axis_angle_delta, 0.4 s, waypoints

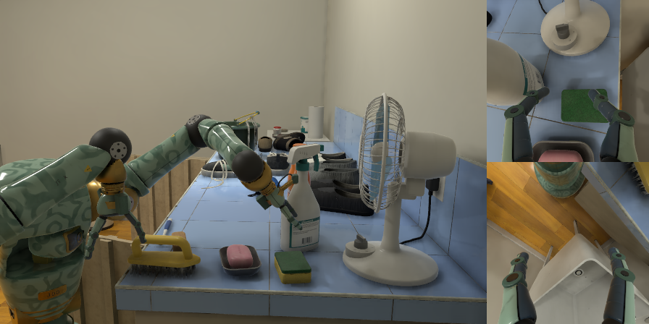R 355 47 144, 0 0 -100, 0 100 0, 83, tips 0 -50 96, 0 49 97. L 427 432 120, 29 59 -75, 78 -60 -17, 42, tips 0 28 97, 0 -25 97. Camera 976 -207 428, -74 65 -21, 66 75 0

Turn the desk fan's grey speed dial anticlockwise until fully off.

right position: 0.0 0.0 0.0
left position: 5.4 7.8 -3.1; rotation: 0.42 -0.54 0.73 28.9; gripper: 4.6; thumb: 0.0 0.0 0.0; index: 0.0 -0.3 0.0
